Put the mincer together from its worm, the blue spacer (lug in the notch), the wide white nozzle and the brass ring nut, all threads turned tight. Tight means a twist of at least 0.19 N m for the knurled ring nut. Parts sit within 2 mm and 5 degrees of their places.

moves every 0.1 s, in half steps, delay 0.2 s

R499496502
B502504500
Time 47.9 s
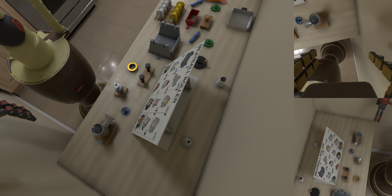C570 R388598258500600500439500421132e349489347

B506514500
B513528500
B519542500
B523551500
B525556500
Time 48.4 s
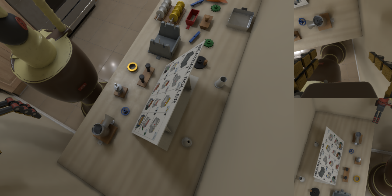C570 R395598261501600500439500421132e354489350

B525557500
B523553500
B519544501
B514531501
B508517500
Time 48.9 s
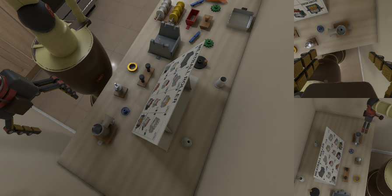C570 R420598275500600500439500421132e380489364

hold
hold
hold
hold
R505498505
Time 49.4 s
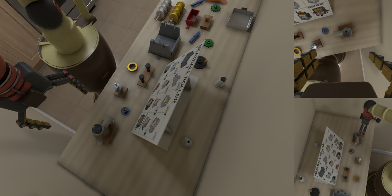C570 R427598279500600500439500421132e388489368

hold
hold
hold
hold
hold
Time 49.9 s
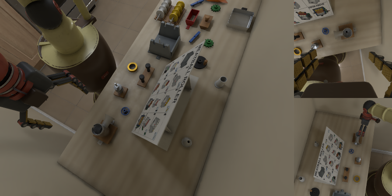C570 R428598279500600500439500421132e388489368

R508512523500498500460
R521528544500494500460
R533548572500488500460
R541558586500482500500
R544566596500478500460
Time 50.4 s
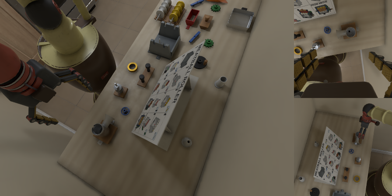C570 R430602284500600500441500419131e388489369

R546566595499476498460
R546566595501476498460
R543568594501476498460
R539566585501480498460
R533558574501484498460
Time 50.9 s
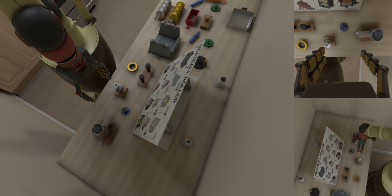C570 R442619307499600499457499410093e389489375

R523546554503490497460
R514534535503496497460
R504518515
hold
hold
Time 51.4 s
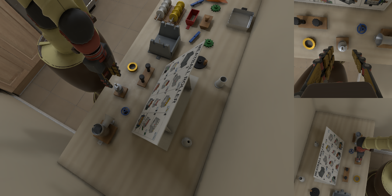C570 R449632321500600500466499406052e393491374

R498498501500500500500
R498498501
hold
hold
hold
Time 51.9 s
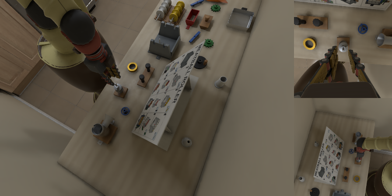C570 R450633322500600500466500406030e394491374

hold
R496494499
hold
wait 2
R496518501500500500494
R496538501499500498500
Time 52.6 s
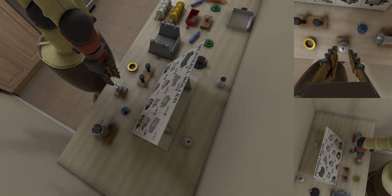C570 R449632322500600500466500406030e393491374

R496554501
R498550501
R496542501
R496530501
R496514501
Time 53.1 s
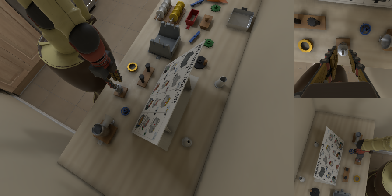C570 R449643322500600500466500406029e399494369

hold
hold
hold
hold
hold
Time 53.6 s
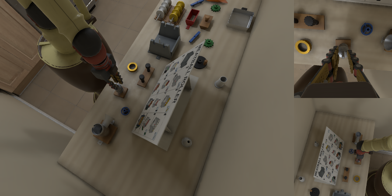C570 R449646322501600500466500406024e401495367

hold
R498498501500500500476
hold
hold
hold
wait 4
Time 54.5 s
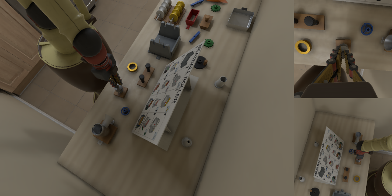C570 R449646322501600500466500406008e401495367

hold
hold
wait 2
R498474501
R498450499500502500500
R497416497499508498500
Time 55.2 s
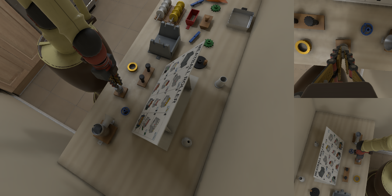C570 R449646322501600500466500406007e401495367

R493396491500514500500
R490386472500520500500
R485392448500524500500
R479416419502528499500
R473442396500532500500
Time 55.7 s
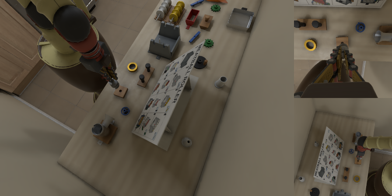C570 R448627320501600499458500409007e390490377

R466470381501534502500
R463484377499532502500
R461494378498530501500
R462496380496528501500
R465502389498522501500
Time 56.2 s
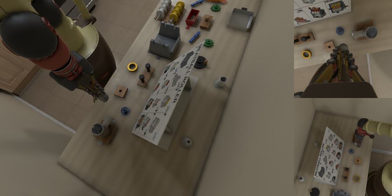C570 R442614299501600501438502422007e391490369

R470506402498516501500
R478514429498510501500
R485516454
R493512481496502501500
hold
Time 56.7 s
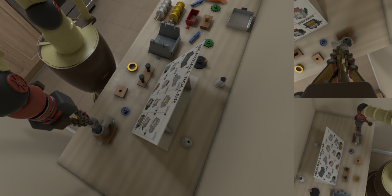C570 R434616271501600501424502435007e395495352

hold
hold
hold
hold
hold
